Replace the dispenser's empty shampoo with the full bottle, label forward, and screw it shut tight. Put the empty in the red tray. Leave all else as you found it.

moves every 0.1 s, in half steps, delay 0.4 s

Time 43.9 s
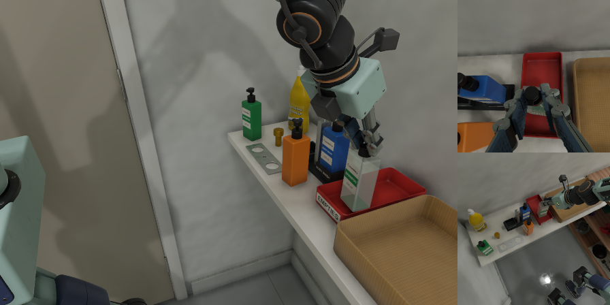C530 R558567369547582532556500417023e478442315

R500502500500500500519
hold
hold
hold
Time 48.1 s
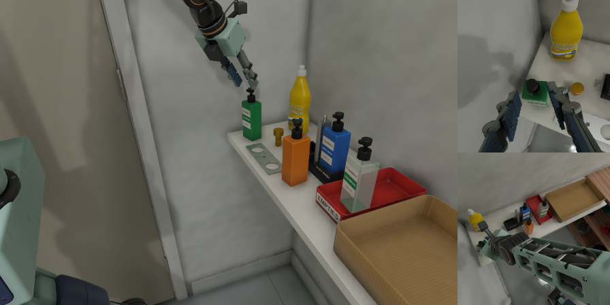C530 R507560449535581547580500441042e442444368

R505510507
hold
R498502500
R500502498500500500476
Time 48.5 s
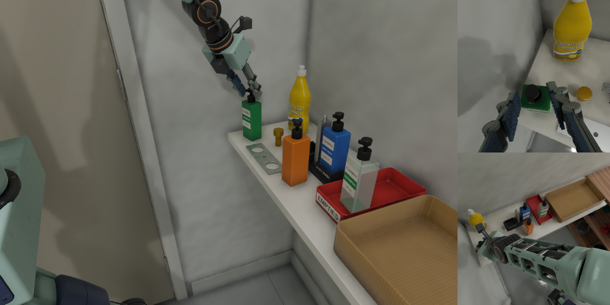C530 R510568453535582546580500441042e446450372

hold
R500500500
hold
hold
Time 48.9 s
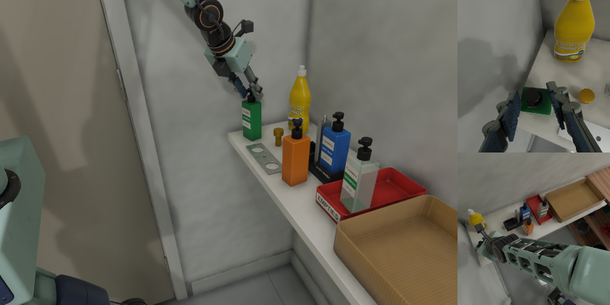C530 R510569454535581547580500441042e447450372

hold
R500500500500500500493
R500500500500500500504
hold
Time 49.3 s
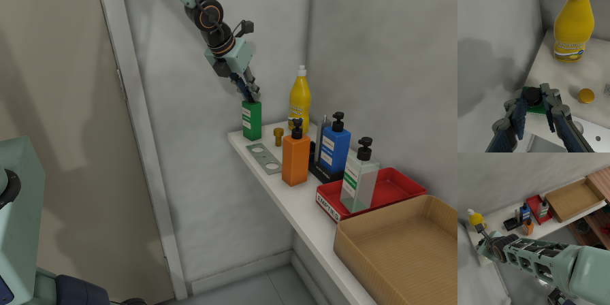C530 R510569454535581547580500441023e447450372

hold
hold
hold
R500490500
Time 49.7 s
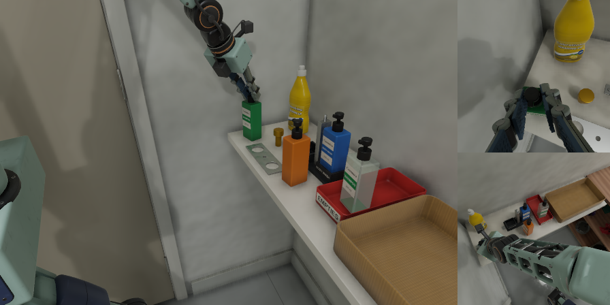C530 R510569454535581547580500441023e447450372

R502478498
R510458494502502500500
R519442486502506500500
R533436472500508500500e470476485
R545436463500508500500e479478483
R555448453500510500500e497480477
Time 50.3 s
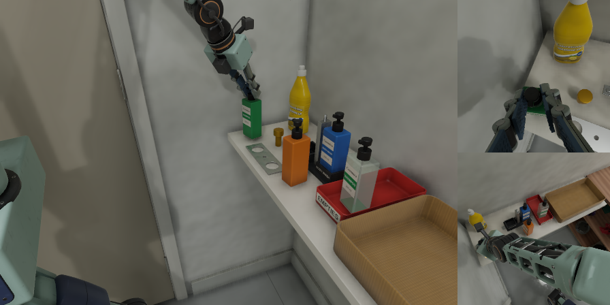C530 R511565453535581547580500440023e445448371

R559462445500510500500
R560480439500510498500
R563494438500512500500
R565510436500512500500
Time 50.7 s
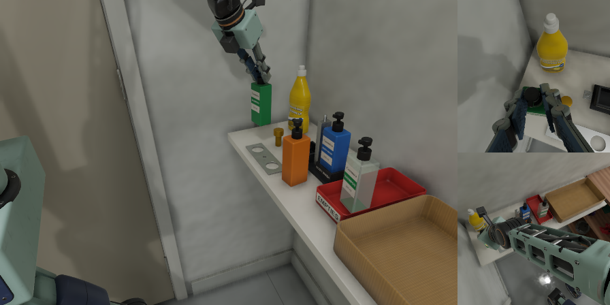C530 R520552445537582544576501435023e441443367

R563524436498512500500
R558536439500512498500
R553540446500510498500
R540534459500508500500
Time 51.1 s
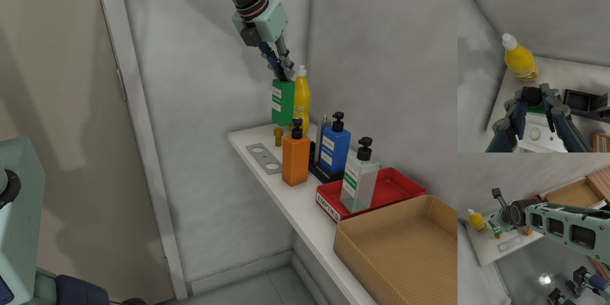C530 R534550432541581541571501429023e448441361

R524522475500506500500
R508508490
R501502496
hold
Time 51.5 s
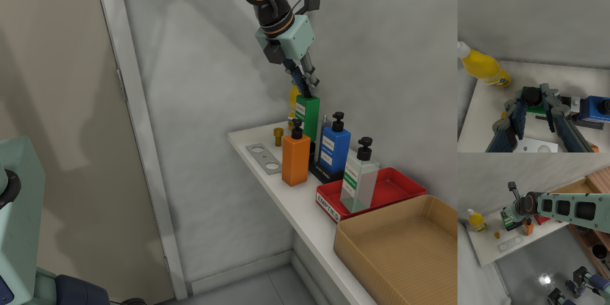C530 R545558421544581538565500424023e458444358

hold
R500502500
R500504500
R500510500
R500516500
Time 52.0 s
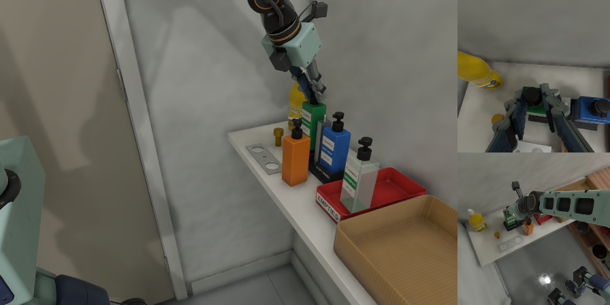C530 R546559419545581537564500423023e459444357

R500520498
R500520498
R500520500
R500520500
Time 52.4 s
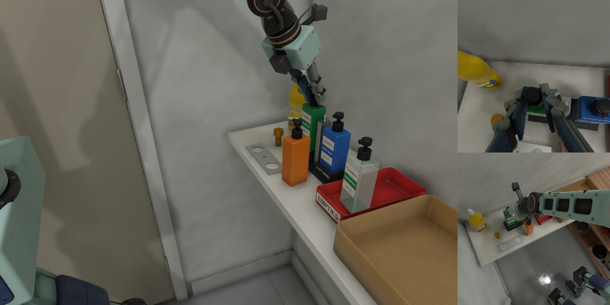C530 R546562419545581537564500423023e461445357

R500514500
R500508500
hold
hold
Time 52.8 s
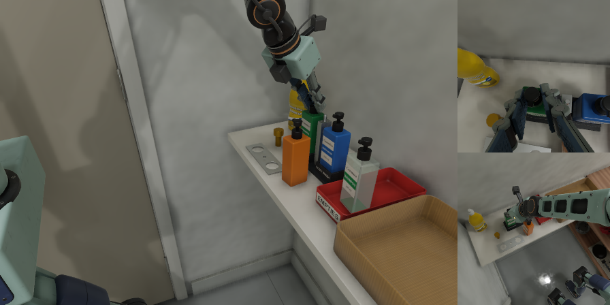C530 R547566419545581537564500423023e465447357

R500502500500500500518
hold
R500500500
hold
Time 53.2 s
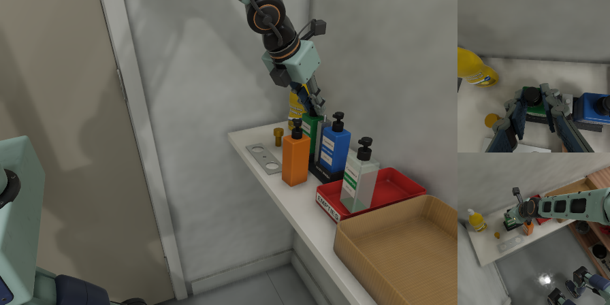C530 R547567419545581538564500423023e466448356

hold
hold
hold
hold
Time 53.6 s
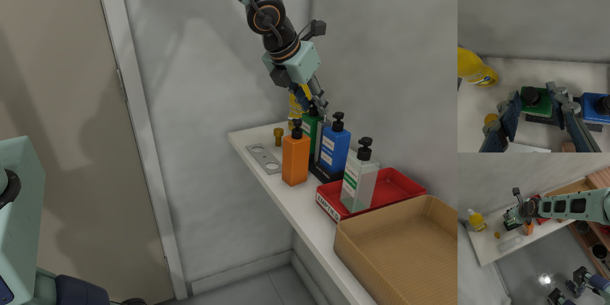C530 R547567419545581538564500423041e466448356

R495490495
R488480489498498502500
R475470482494494501500
R464468478487486501500
R458474479479478502500
R456488478473470502524e448488522
R456502484469462503500e464498525
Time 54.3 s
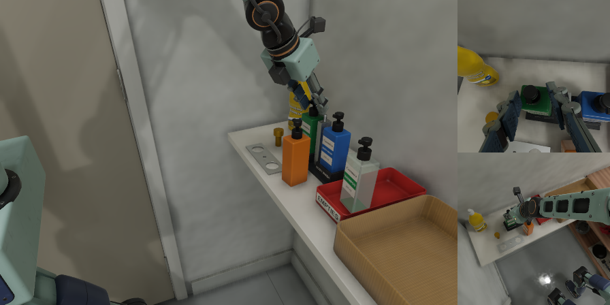C530 R545564418544582537565500424041e462445355

R457512489466458505500
R462522498468456507500
R466530507469454510500
R470538516471454510500
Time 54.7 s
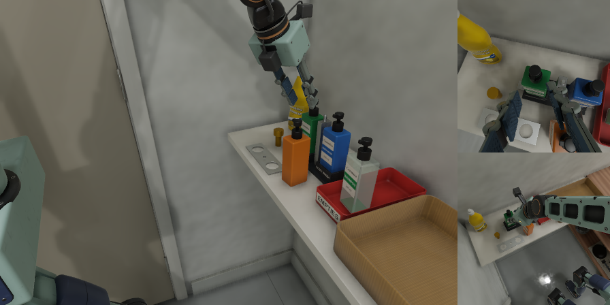C530 R535560413537588531578489439044e452441358

R471550522473452511500
R474560527475452511500
R476568527479452514500
R475576529480452516500
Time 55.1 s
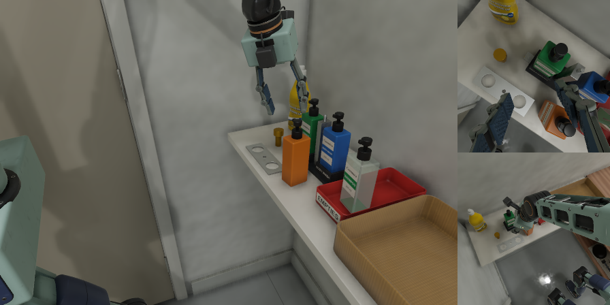C530 R527565413523595520595483472065e453446364

R475578529483456515500e534574542
R481560522489468512500e522560531
R489536514494480507500
R497516505497490503500
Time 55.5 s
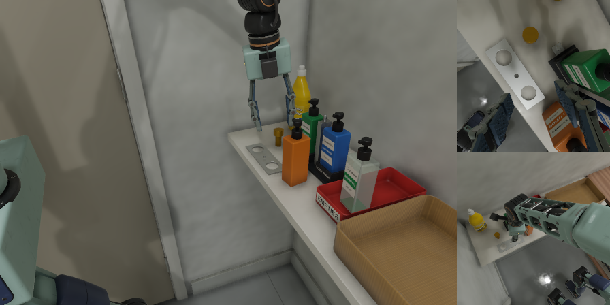C530 R522579419509599507599491511065e460459373

hold
hold
hold
R500506500
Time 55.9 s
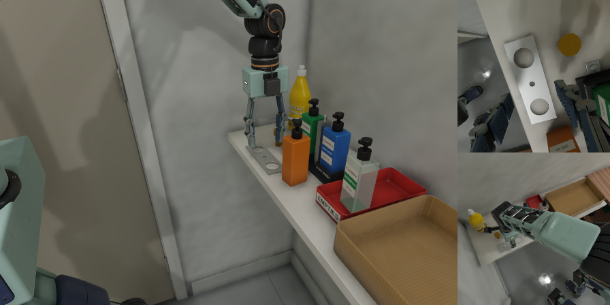C530 R518590423500600500595500533065e464468378

R500514500
R498526500
R498536500
R500536500
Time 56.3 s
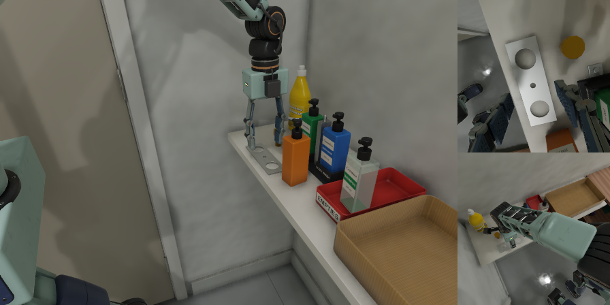C530 R518590423500600500594500533065e464469378

R500528500
R500518500
R500510500
hold
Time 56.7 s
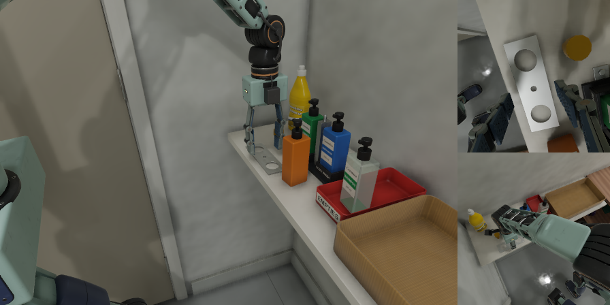C530 R518596423500600500594500533065e465472379

hold
R500500500500500500460
R500500500500500500460
R500500500500500500460
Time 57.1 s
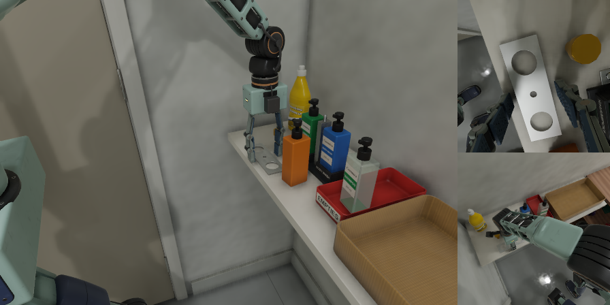C530 R518600423500600500594500533065e466474380

R500500500500500500460
R500500500500500500490
R500500500500500500490
R500500500500500500490
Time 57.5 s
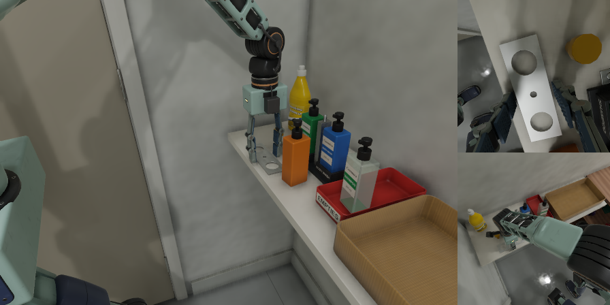C530 R518600423500600500594500533051e466474380

hold
hold
hold
hold
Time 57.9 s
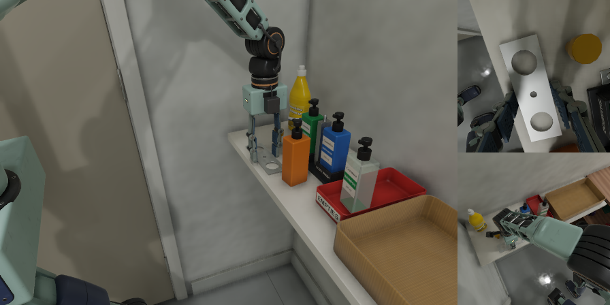C530 R518600423500600500594500533050e466474380

R500488500
R502472502
R503446503
R507422506
R511406506
R517402508500500500500
R523404505
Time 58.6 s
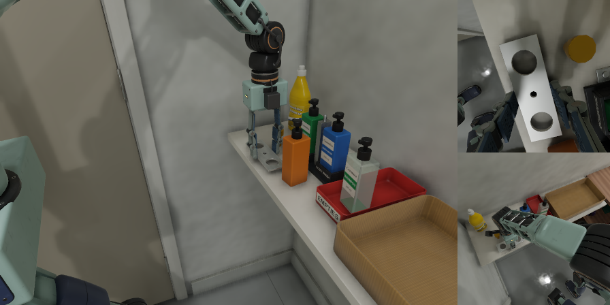C530 R518594423500600500594500533050e465470378

R528404502e497476485
R536408495e501482484
R544412487e511486480
R553428475e521494478
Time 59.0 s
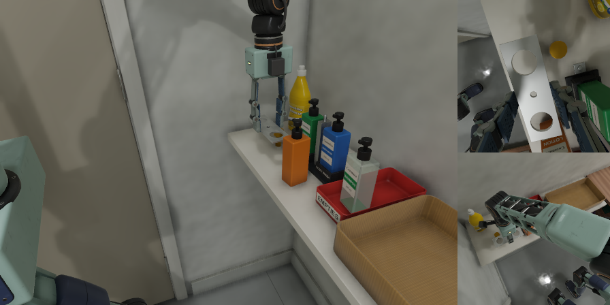C530 R522573425500600500594500533050e463462374

R556448469e529504480
R563472465e534514483
R566494459e540522486
R566518459
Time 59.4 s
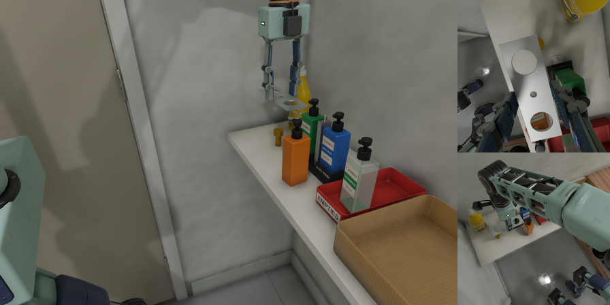C530 R531554422500600500594500533050e465459369

R561530462
R545528473
R526520483
R510510494
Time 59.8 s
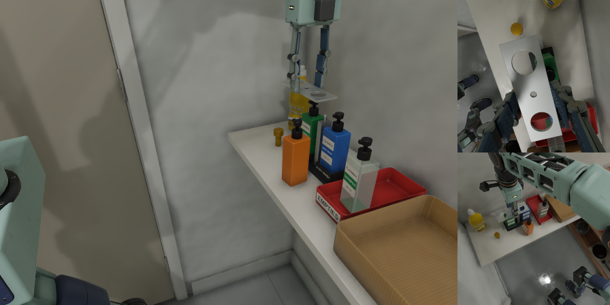C530 R545552413500600500594500533050e474464366

hold
R500498500
hold
R500500498
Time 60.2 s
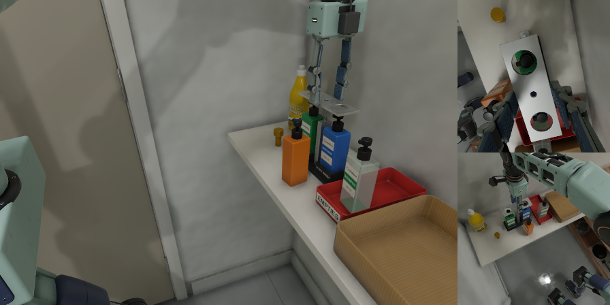C530 R552557409500600500594500533050e478468365

R500504498
R500510500
R498520500
R498528500
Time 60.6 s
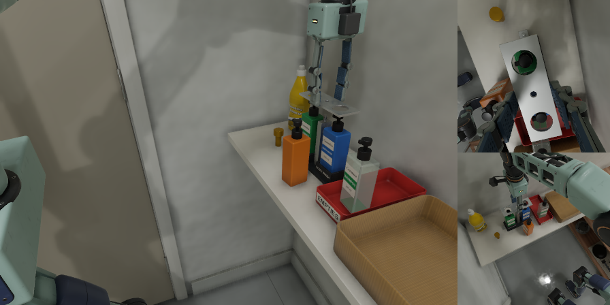C530 R552557409500600500594500533050e478468365

R500528500
R500526500
R500524500
R500522500
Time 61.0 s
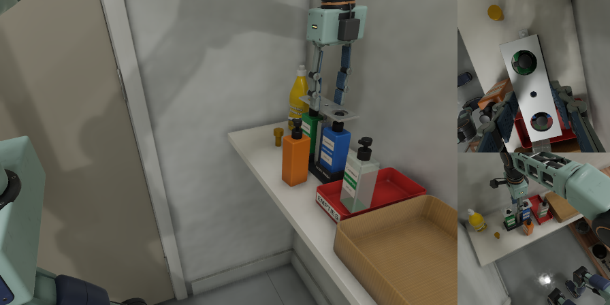C530 R552561409500600500594500533050e479469365

R500516500
R500510500
hold
R500502500
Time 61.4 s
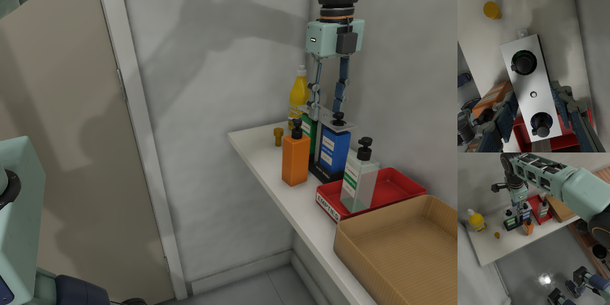C530 R552567409500600500594500533050e480471366

hold
hold
R500500500500498500514
hold
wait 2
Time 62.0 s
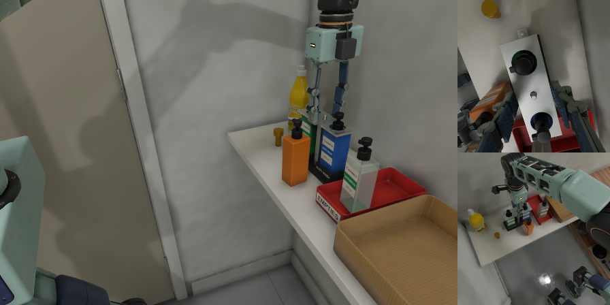C530 R552568409500600500594500533050e480471366

hold
hold
hold
hold
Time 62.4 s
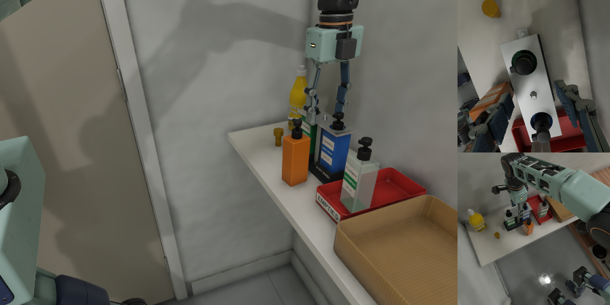C530 R552568409500600500594500534065e480471366

R500488500
R500474502
R498456510500498500500
R493448521500496500500
R485452540500490500500
R478466555500484500480
R473490568500478500500
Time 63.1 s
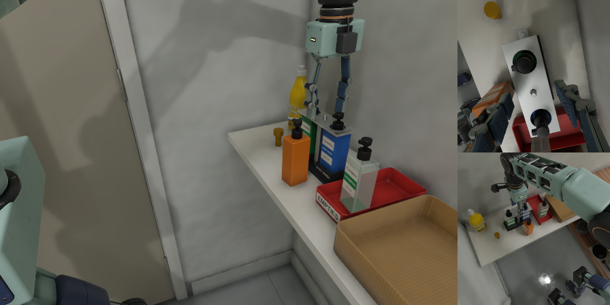C530 R551562410500600500594500534065e479470365

R468510571500474500500
R463532566500474500500
R459548557500476500500
R459564546500480500500
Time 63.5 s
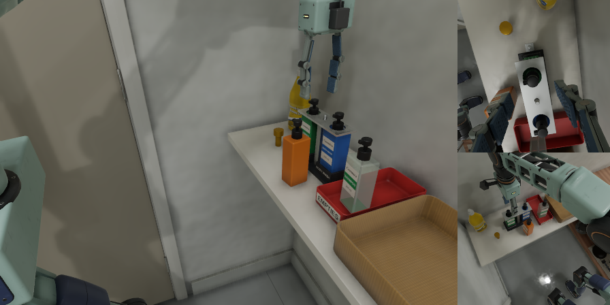C530 R547555421500600500589500545057e477472369

R459572538500482500500e480520528
R459576530502486500500e480518528
R462574526502488500500e485520521
R473556519500492500500
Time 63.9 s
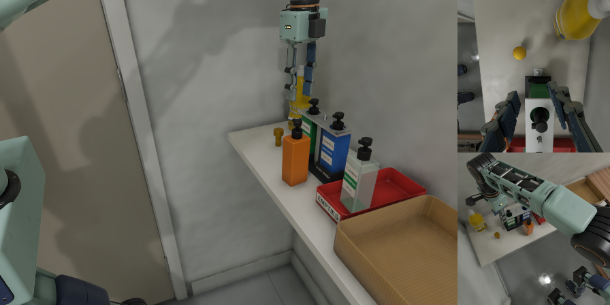C530 R540563433500600500581500559045e476477374

R483534513500494500500
R490514506
R498504502
hold
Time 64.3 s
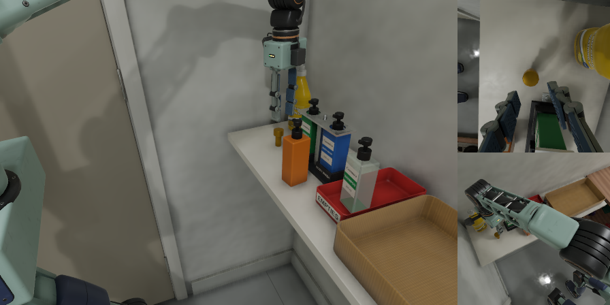C530 R531580439500600500574500567045e472483380

hold
R500508500
R500520500
R500534500
R500540502
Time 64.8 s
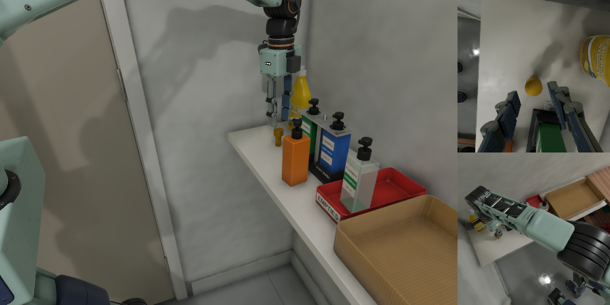C530 R530582440500600500573500568045e472484380

R500532502
R500516500
R500506500
hold
